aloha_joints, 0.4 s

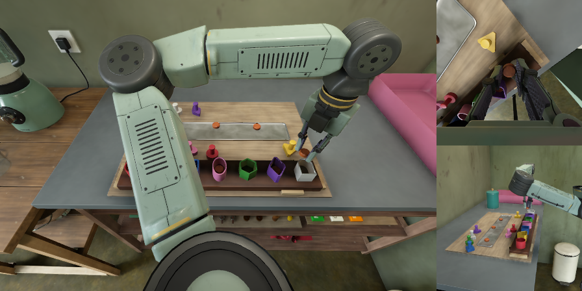R joints -29 110 73 119 64 94 -49, 541 -225 922, 1 0 -100, -71 -70 -1, 25. Torso joints 572. Base. Head 0 50. Camera 233 0 1298, 65 0 -76, 0 -100 0
[-0.510, 1.925, 1.267, 2.082, 1.123, 1.649, -0.850, 0.21, 0.572, 0.000, 0.000, 0.000, 0.002, 0.869]

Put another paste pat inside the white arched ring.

[-0.499, 1.902, 1.258, 2.159, 1.124, 1.636, -0.934, 0.21, 0.572, 0.000, 0.000, 0.000, 0.003, 0.868]
